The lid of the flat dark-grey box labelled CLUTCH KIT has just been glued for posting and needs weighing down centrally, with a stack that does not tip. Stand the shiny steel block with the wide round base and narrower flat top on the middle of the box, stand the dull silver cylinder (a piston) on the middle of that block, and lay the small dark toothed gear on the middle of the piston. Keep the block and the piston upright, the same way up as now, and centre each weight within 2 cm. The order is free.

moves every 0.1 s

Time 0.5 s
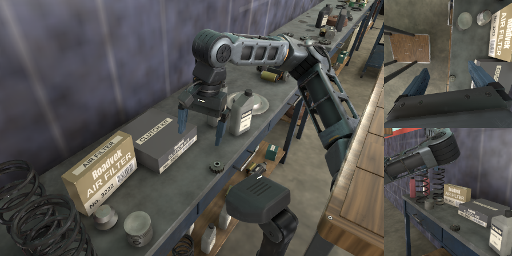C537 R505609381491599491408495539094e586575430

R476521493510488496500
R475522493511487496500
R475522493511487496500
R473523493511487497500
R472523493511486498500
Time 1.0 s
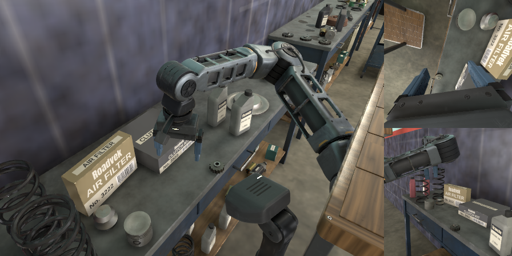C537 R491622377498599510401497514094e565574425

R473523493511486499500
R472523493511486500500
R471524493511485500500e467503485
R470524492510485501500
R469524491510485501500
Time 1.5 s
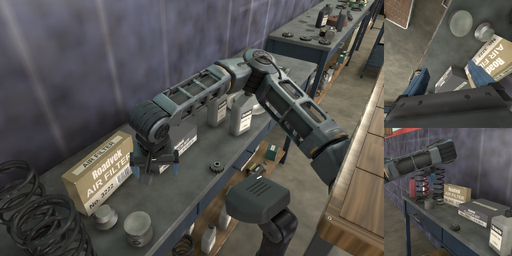C537 R474636374494596528401498486094e546577417

R468525491509485502500
R467526491509484502500
R467527491508484503500
R466527490507483503500e476515486
R465528490506483503500e478514486
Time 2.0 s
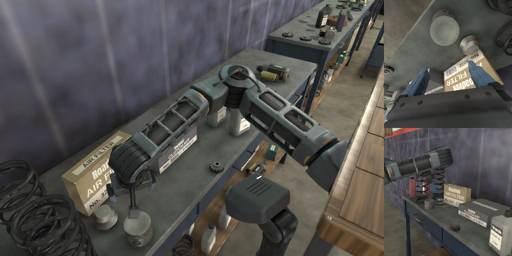C537 R456652369481590539410500457094e531584409

R464528489506483503500
R465528489505484503500
R466528489504484503500
R471525492502486503500e487518491
R479519496501491502500e492512494
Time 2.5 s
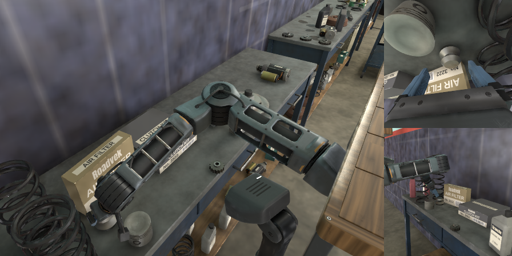C537 R438667364466586538425500434094e521594402

R489511498501495501500
R497504500
R500499500
hold
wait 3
R502497500
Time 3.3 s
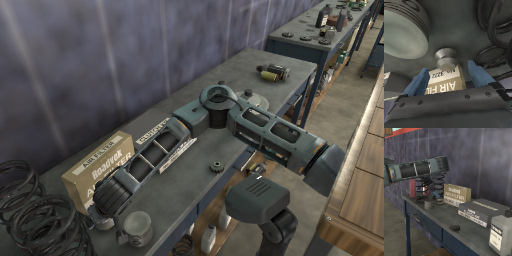C537 R436669364465586538427500432094e519596401

R503496500
hold
hold
hold
R497507505
R494517511499499501500
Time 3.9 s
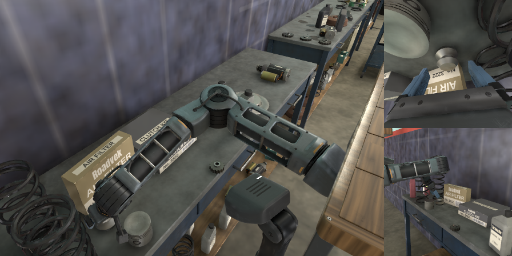C537 R436670365465586538427500432094e520596401

R491526514
R489528515e497518499
R490525512
R493518509500500500460
R495513506500500500460
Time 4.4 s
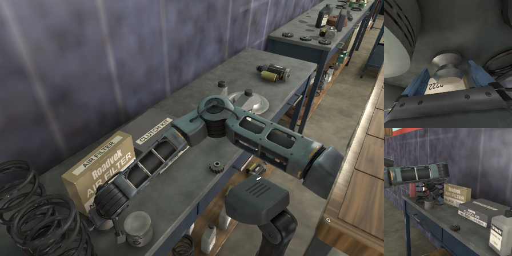C537 R430684371464586537428500431094e519606402

R496509504500500500460
R499504502
hold
R501498500500500500460
R501498500500500500460
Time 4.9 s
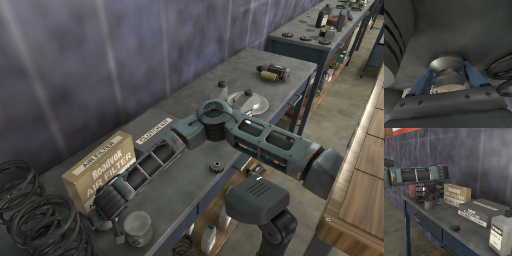C537 R429687372465586537428500431075e519608401

R501498500500500500490
R501498500500500500490
R501498500500500500490
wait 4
R502485501
R504472503e506481505
R511460513501498501500e515473514
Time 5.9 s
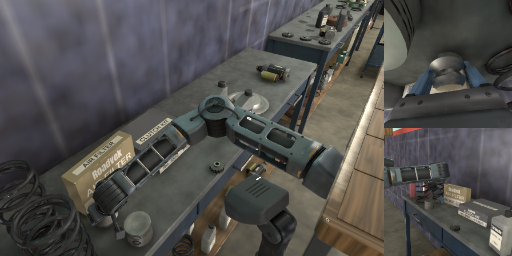C537 R430681374465586536428500431074e520605402

R521457524501496501500e528472525
R528463535500495501500e538476532
R530471540500494500500e542481532
R530476543500494500500e545482530
R529478545500494500500e546484527
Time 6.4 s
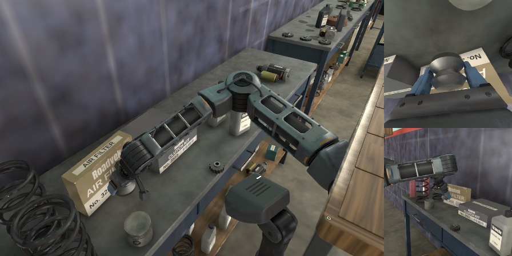C537 R444666393461586532436499423074e539593418

R528479547501494500500e546487524
R526481547501494500500e546489521
R524483547500493501500e545492518
R522485549500493501500e543494515
R520487551500494500500e538498512
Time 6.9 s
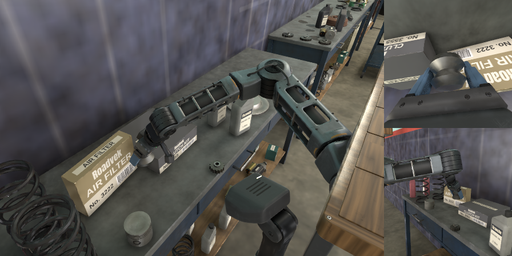C537 R457660420456586527446499416074e563588429

R517489552501494500500e532500509
R513491552501493500500e526503507
R510493552500493500500e520508506
R505494553500493500500e513512505
R501495553501493501500e505515504
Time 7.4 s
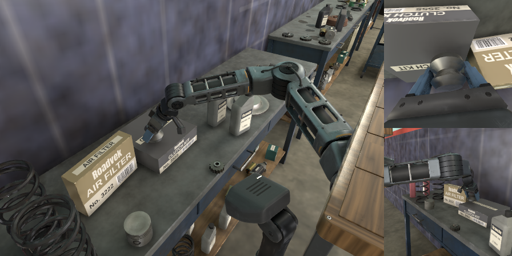C537 R461658449454586521458499409074e577592433

R498496551501494501500e498515502
R497498548501494500500e491518501
R496500537501495500500e489516500
R497501523500497501500e490511500
R498499510e494504499
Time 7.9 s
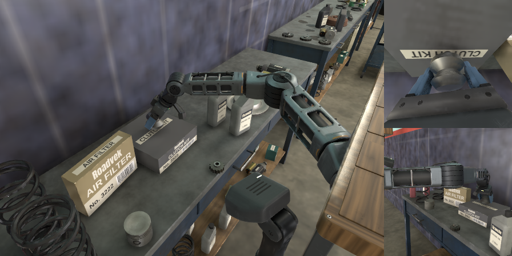C537 R459660470451586517466499406074e573601434

R500496502
R501495498501500500500
hold
R501497498
R502502494
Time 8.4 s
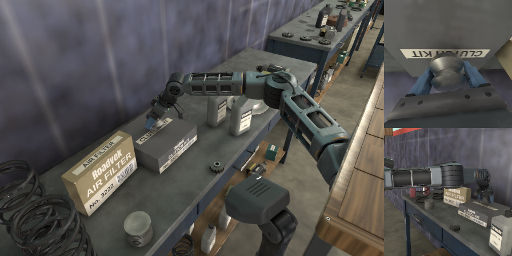C537 R459661470451586518466500406074e573601434

R502507491
R502509492
R502508495
R502506497
R501503499
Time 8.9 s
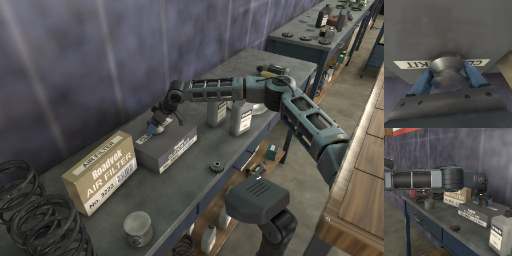C537 R459667467451585517466499406074e574604434

R501500499
hold
hold
R501502499501499499520
hold
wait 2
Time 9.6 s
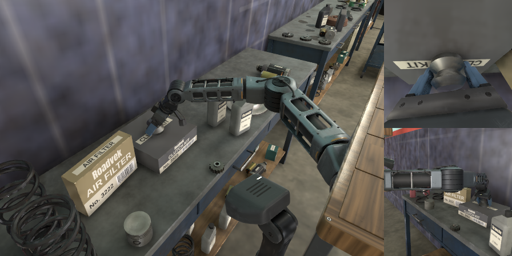C537 R459667467451586517466499406077e574605434

hold
hold
R501500501500500500500
R501500500
hold
hold
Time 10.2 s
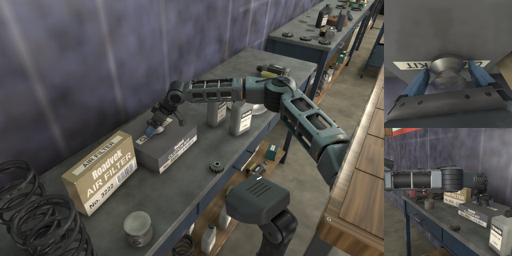C537 R459668467451586517466500406094e574605434

R506491497
R512480495e511487502
R519466493e520478502
R522460489e524474501
R521466476500499502500e528476500
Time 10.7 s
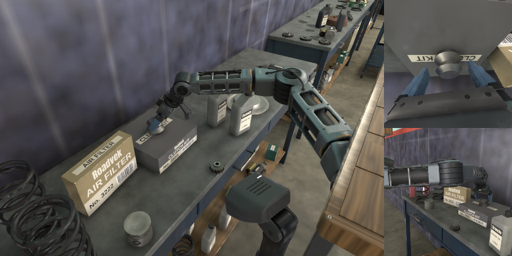C537 R466656465451585517466500406094e582596435

R516478463501497504500e527483500
R510490453502496505500e524490500
R505500447502496506500e517496500
R503506444501495507500e513500500
R503506446501495506500
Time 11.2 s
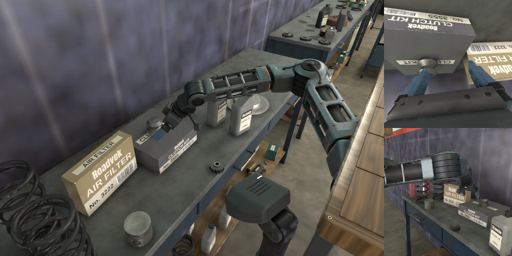C537 R471652440442580517472500404094e594591435

R503506444501495506500
R503507445501496506500
R503508446501496506500e497516502
R502508445501495505500
R502508445501495505500
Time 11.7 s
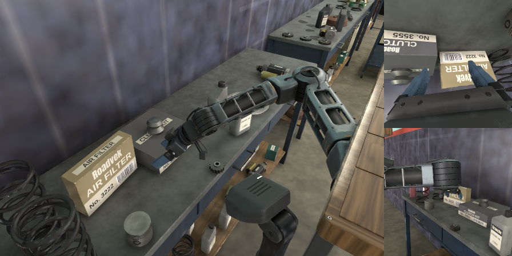C537 R473657411433573513480500402094e594598436

R502508445501495505500
R503508445501495505500e483524501
R503508445501496504500
R502508445500496504500
R502509446500496504500
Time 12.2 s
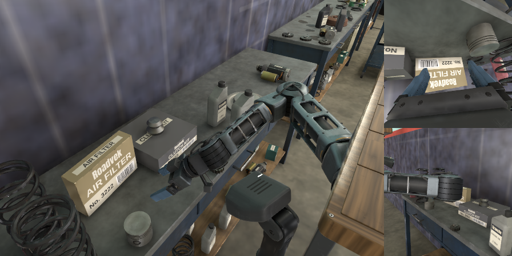C537 R474661382426566508488499401094e584613436

R502508447501496504500e467527494
R501508450501496504500e467525493
R499508462500497503500e472520492
R497507476500498502500
R498504488
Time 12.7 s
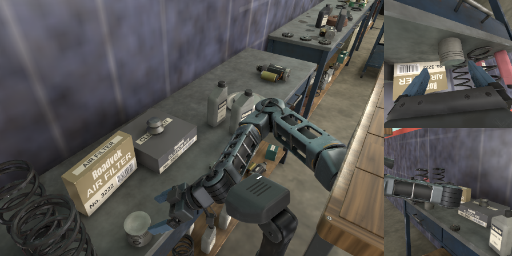C537 R473666360421562504494500400094e569625432

R500500496
hold
hold
R490505498
R479513497
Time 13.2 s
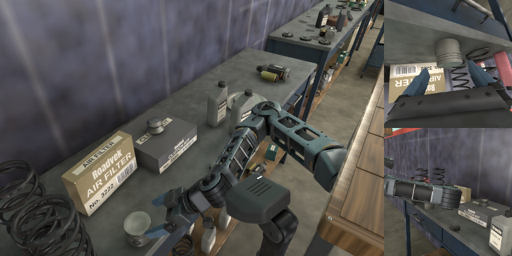C537 R470669358421562504495500400094e566627431

R472521497
R471525499e483516491
R475524500e485511492
R481518501500500500460e489510493
R486513500500500500460
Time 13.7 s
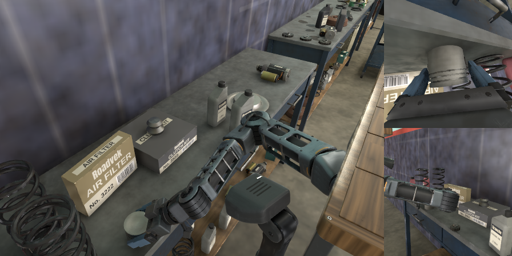C537 R456681358422562504495500400094e558634426

R490508500500500500460
R496503500
R500500500500500500460
R501499500500500500490
R501499499500500500490
R501499499500500500490
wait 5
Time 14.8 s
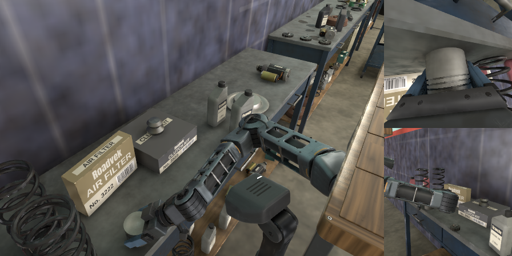C537 R454683358421562504495500400083e556636425

R501487500
R501475503e501481506
R502465515e508471510
R503463528500499501500e520466514
R504468538e530467516
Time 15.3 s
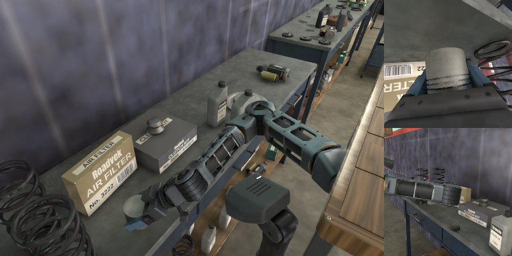C537 R455669367421561503495500400083e560625429

R504474544e533470514
R503478548
R503479549
R503479549501501500500
R503479548e525470504
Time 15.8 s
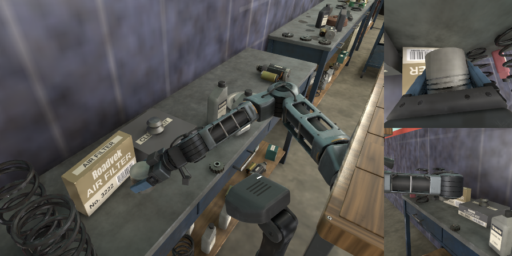C537 R456659393421561504495500400083e577610435

R502479549500502500500e521469502
R502480549500503500500e520470501
R502480548500503500500e515473499
R502481549500503500500e514475498
R502481549500504500500e510475497
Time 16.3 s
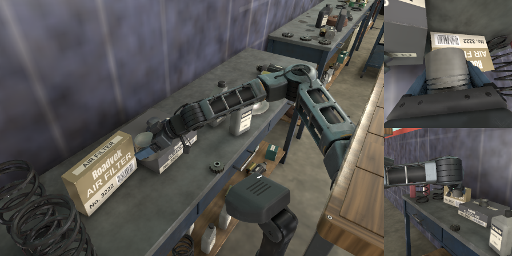C537 R456649420422562508490499401083e587595435

R502482550501505500500e506476496
R502483549501505500500
R501484550500505500500
R501487552500506500500
R501489551500507500500e497497499
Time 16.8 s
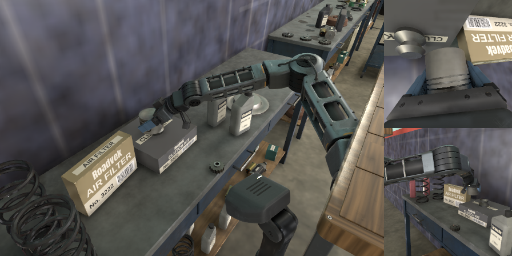C537 R457643448423562515480500402083e589586434

R501492549500507501500e495501500
R501495547501506501500e493505501
R501500537501505500500
R500502524500504500500
R500501511
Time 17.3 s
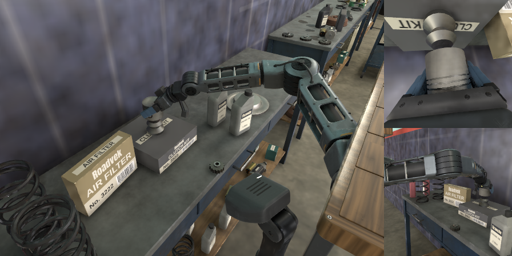C537 R456643468424561522471499404083e586589434

hold
hold
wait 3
R500497497
hold
hold
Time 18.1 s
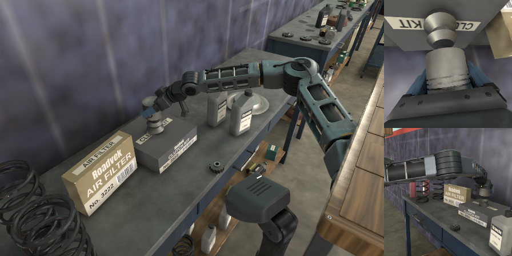C537 R456643468424561523471500404083e586589434

hold
R501507499
R501515500
R501515500
R501509499
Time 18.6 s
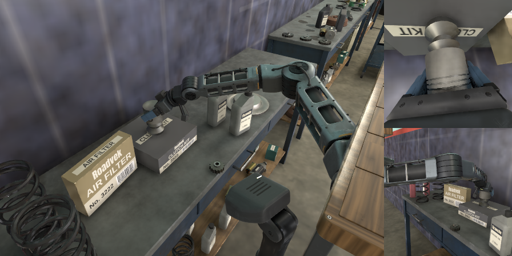C537 R456648468424561523471500404083e586593435

R501504498e498500500
hold
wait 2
R501501498500500499511
hold
hold
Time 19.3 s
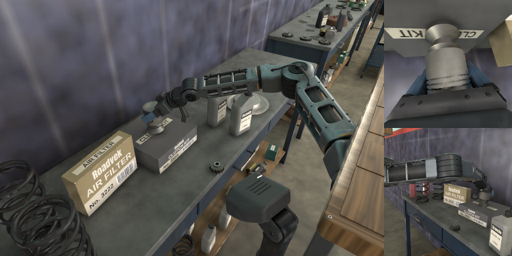C537 R456649468424562523471500404083e585592435

R501501499500500500500
hold
R501499499
hold
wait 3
R509490496
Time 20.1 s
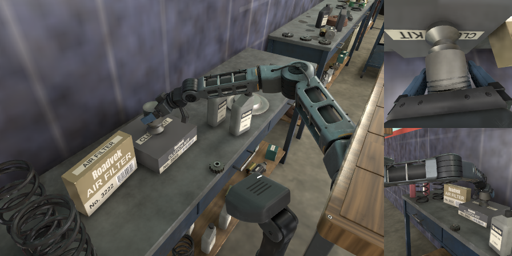C537 R456650468425562523471500404094e585593435

R518481493
R527470491
R533466488e533474494
R540470485
R544481481e546493494
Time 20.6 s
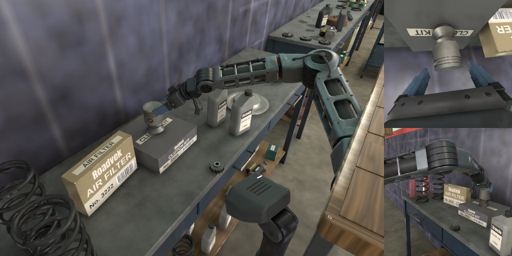C537 R471636463424561523471500404094e602581432

R544500478e547505495
R544516475500500500500e544512495
R544523473e542516494
R543525474500501500488e541521493
R543526474e541524491
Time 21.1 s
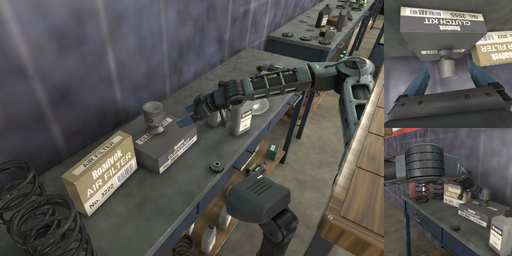C537 R495644451425561524470500405094e626588429

R544527474e543526488
R543527474e543526485
R543527474e540527482
R542527474e540526479
R542527474e541526475
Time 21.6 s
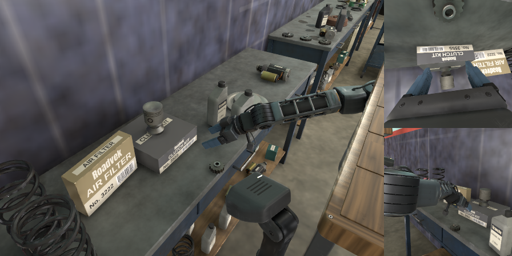C537 R518659437425561524470500405082e650603420

R541527475e538524473
R538525477e535520473
R527522482
R516518489499501499500
R507508495
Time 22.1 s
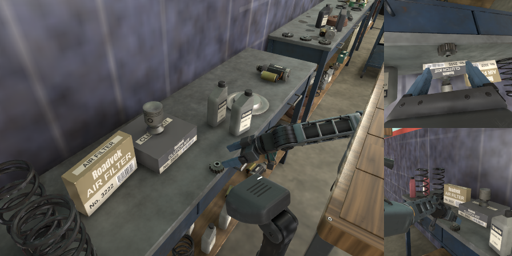C537 R534672427425561524469500405082e666615408

hold
hold
hold
R493504500
R486510501
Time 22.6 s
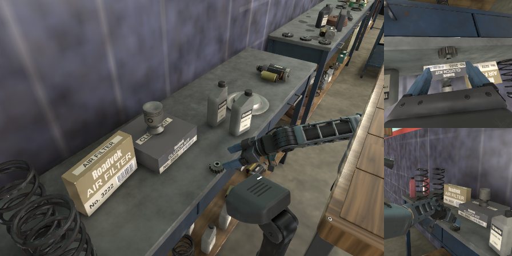C537 R534674427425562524469500405082e665617408

R482515503
R482517505501500500500
R484515504
R488511503500500500460
R492507502500500500460
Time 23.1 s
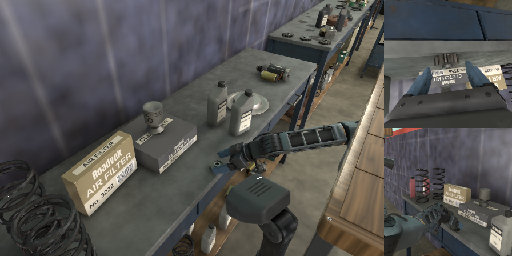C537 R525682430425562524469500405082e657628414

R494505501500500500460
R497503500
R499500499500500500460
R500498499500500500460
R501498499500500500490
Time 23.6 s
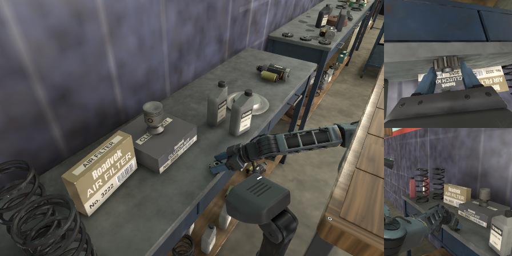C537 R523684430425562524469500405058e655630415

R501498499501500500490
R500498499501500500490
hold
hold
hold
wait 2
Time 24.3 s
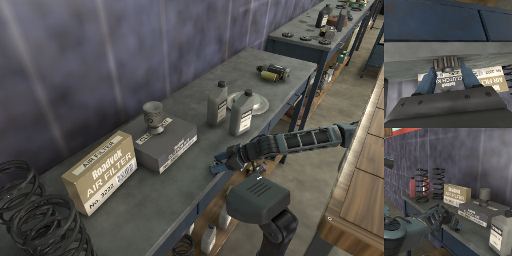C537 R523684430425562524469500405058e655630415

R500486499
R499472500
R492460503500501500500e493469511
R484454507500503501500e483466516
R476453511500504501500e477471519
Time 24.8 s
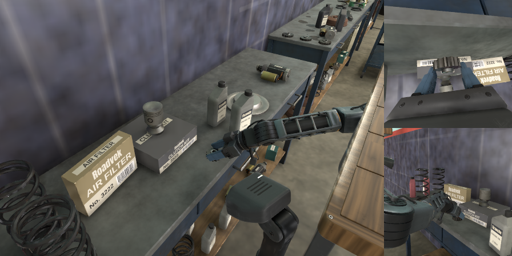C537 R518667433426562526467500406058e651618419

R472456514500505500500e471476520
R469458516500505500500e467476520
R468459516501505501500
R468460517501505501500e465474515
R467460518500505501500e464471513
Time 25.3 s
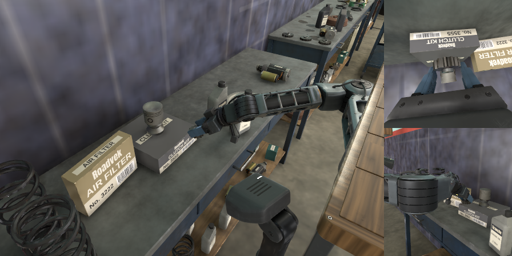C537 R501646443429562533458500409058e634605429

R466462519500505500500e463475512
R465463520500504500500e462478510
R464467521501504501500e461478507
R462470522501503501500
R460474522500503500500
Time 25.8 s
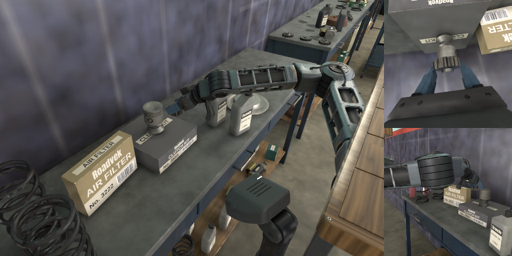C537 R480630455431562538452500412058e613592433

R459479523500503500500e456490504
R459486524501503501500e455496503
R461493524501503501500e457502502
R469500519e465505501
R480503512
